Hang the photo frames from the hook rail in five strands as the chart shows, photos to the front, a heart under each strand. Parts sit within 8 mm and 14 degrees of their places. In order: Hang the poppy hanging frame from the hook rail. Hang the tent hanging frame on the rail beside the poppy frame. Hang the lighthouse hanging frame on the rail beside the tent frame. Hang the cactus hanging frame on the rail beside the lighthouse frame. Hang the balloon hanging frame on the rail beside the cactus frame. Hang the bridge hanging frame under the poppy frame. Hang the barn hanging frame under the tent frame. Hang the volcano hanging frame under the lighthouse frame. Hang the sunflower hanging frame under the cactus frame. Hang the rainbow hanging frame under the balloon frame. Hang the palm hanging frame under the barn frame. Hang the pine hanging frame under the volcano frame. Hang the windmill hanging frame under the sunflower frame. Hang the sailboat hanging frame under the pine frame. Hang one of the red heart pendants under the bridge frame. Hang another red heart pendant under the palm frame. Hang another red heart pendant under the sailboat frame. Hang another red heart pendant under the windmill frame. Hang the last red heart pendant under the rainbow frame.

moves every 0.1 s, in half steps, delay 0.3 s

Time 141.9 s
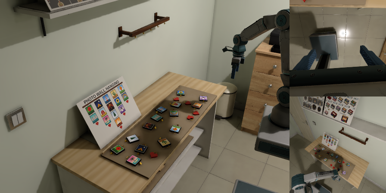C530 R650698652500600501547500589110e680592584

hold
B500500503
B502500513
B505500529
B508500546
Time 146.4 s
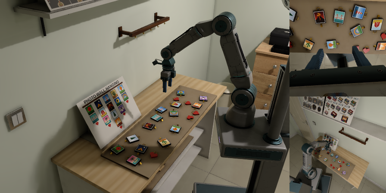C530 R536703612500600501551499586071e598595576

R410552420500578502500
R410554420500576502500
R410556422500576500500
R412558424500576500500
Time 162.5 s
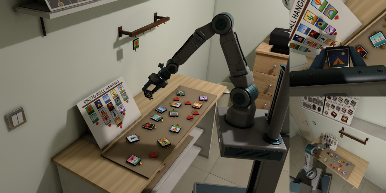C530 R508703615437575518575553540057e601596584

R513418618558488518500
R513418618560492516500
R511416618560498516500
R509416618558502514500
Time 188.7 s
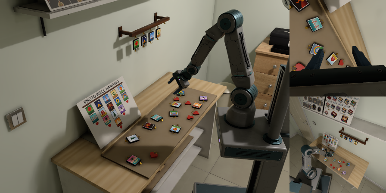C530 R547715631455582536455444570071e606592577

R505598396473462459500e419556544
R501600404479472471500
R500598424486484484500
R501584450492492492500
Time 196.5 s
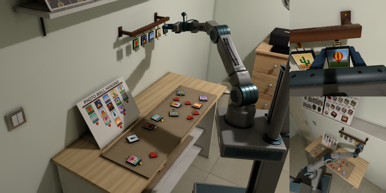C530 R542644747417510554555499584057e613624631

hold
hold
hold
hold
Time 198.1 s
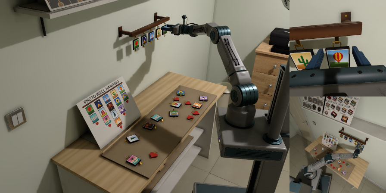C530 R541645747416503555555499584071e613626632

R529552405496502496500
R509568392492504492500
R489582388488508486500
R479590389485510480500
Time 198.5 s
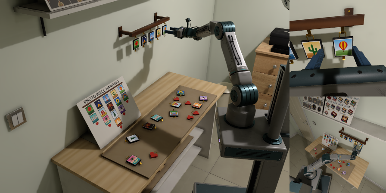C530 R548650736417503555555499584071e617618627

R475594391481512475500
R475596395481514471500
R473598397479514467500
R471598397477512465500
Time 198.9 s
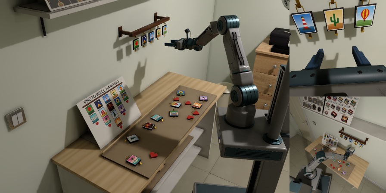C530 R546667713421518559560500580071e616606613

R469598397477512463500
R469600399475512459500
R467600397473508457500
R469600397469506457500
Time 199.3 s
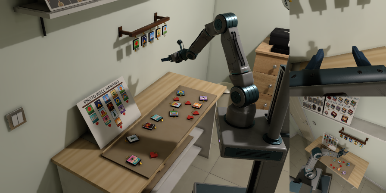C530 R540688692435544562568497573071e609600602

R469602399467504457500
R469602399463500455500
R469604397457498455500
R469602397449498457500
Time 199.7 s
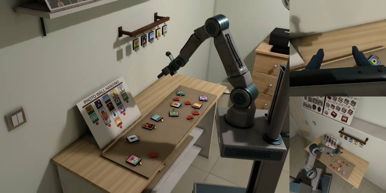C530 R533709670456573553570491571071e596601592

R471604399449498461500
R471604403453500465500
R470604413463500473500
R472602429474500483500
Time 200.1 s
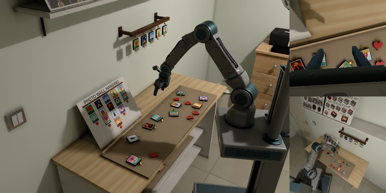C530 R526731648483595525567493574071e583609594

R483588454486500494500
R491564478
R498536494
R500514500500500500500
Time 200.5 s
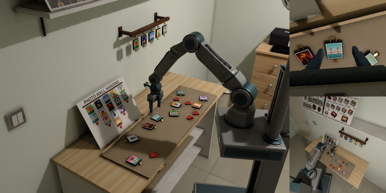C530 R520753631500600501566499575071e570625602

R500502500
hold
hold
R500508502
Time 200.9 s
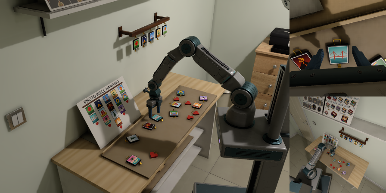C530 R519760629500600500566500575071e566632603

R502518502
R502522500
R500520500
hold
R500504500
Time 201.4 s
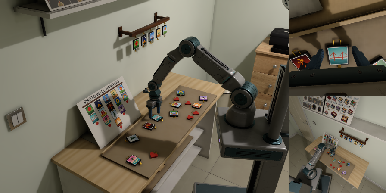C530 R519762629500600500566500575071e565633604

hold
R502500498500500500478
hold
R500500500
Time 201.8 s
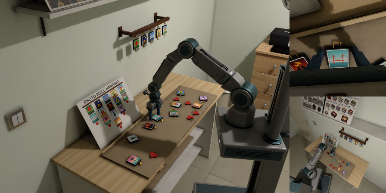C530 R519764630500600500566500575071e564635604

hold
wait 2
R500484500
R500464502
R498432506504500504500
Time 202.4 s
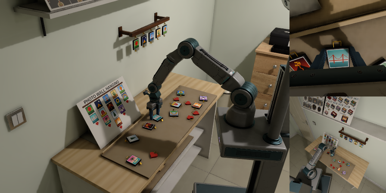C530 R520764629500600500566500575057e564635604

R496404514508498512500
R489382526519496529500
R483374536529496543500
R479370545537494551500
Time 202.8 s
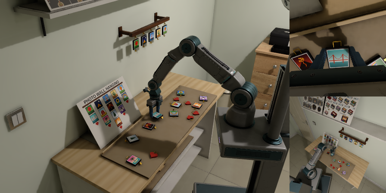C530 R519757630499600501566500575057e567629602

R475368551541494555500
R473368555543494557500
R472368557543494557500
R468368559543494557500
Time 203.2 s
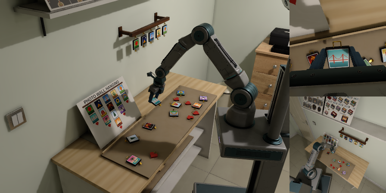C530 R516731637471594519563503578057e582610595

R466368563545496557500
R462370563545498555500
R458372563541498551500
R454388559531498539500
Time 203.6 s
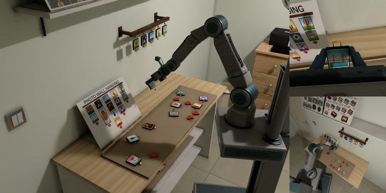C530 R510703649436564542558503582057e595600589

R455410553519498525500
R459438537510500512500
R469464521
R484486510
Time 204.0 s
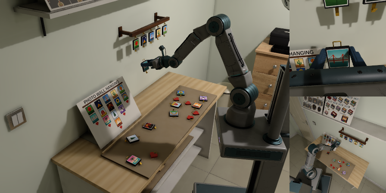C530 R502676662419525554555500583057e597600591

R496496504
hold
hold
R494496502
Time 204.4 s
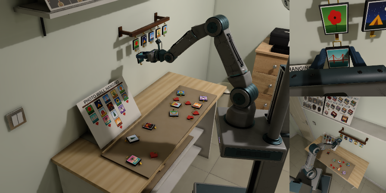C530 R496667667418518555555499583057e596601592

R486494508
R484494510
R484498510
R488500508502500502500
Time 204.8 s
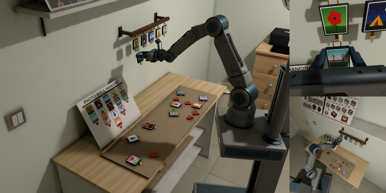C530 R495666668418518555555499583057e596601592

R490506506502500504500
R492510506506500508500
R494510506510500514500
R494508506510500514500
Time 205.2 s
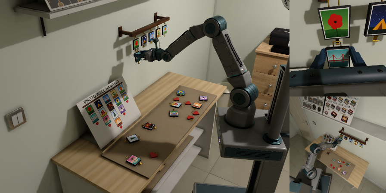C530 R492666670418517555555499583057e594602593

R496506504510500514500
hold
R500502500
hold
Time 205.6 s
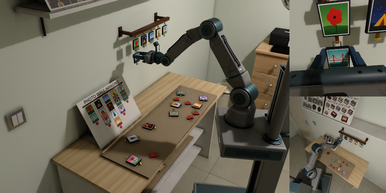C530 R490668671417506555555499583057e590606596

hold
R500500500500500500514
hold
hold
